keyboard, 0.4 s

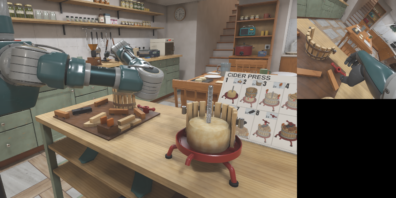R -86 211 1042, 4 99 10, 45 -11 89, 39, tips 15 20 124, 21 74 125, 4 74 125, -13 75 122, -27 77 110. Base. Camera 414, -1 28 96, 100 3 0

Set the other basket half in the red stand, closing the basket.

> a65 f10 w69 i2 q1 l1
